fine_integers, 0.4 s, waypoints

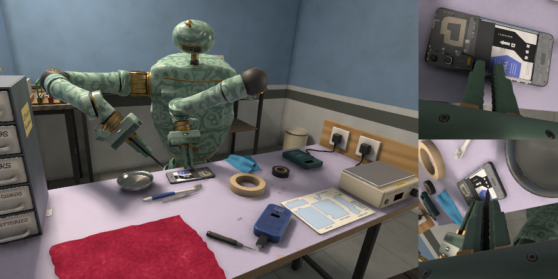R 519 -153 97, 2 71 -70, -1 -70 -71, 5. L 463 -20 26, 54 17 -82, 30 -95 0, 10. Base. Camera 1277 -29 419, -94 9 -34, 8 100 5
51943,-15313,9686,-23459,269,-230,519,46273,-1951,2608,-28825,-4514,-8990,1025,0,0,0

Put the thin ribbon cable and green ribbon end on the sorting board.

51949,-15298,9688,-23460,269,-230,13,45544,-1115,2759,-28826,-4514,-8995,3906,-2,-4,0
